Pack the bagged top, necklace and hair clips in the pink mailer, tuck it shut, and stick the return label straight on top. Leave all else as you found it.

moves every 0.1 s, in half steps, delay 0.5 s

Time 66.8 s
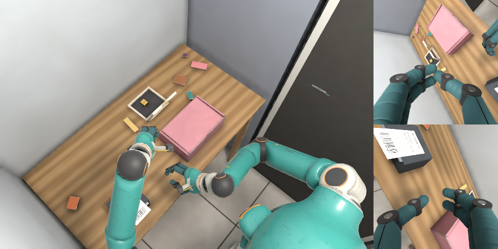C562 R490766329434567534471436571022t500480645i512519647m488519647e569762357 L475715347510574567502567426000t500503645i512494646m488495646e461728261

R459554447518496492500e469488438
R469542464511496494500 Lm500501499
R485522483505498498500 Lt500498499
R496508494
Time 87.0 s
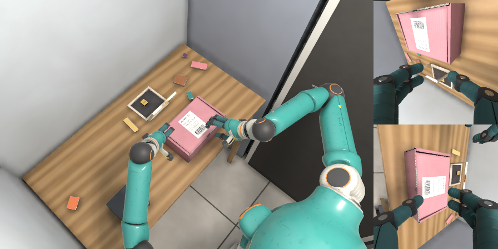C562 R532755377445574539440433542040t500471646i512528647m488528647e628720392 L482758371522575563438560450040t500529645i512472647m488472647e470745267

done
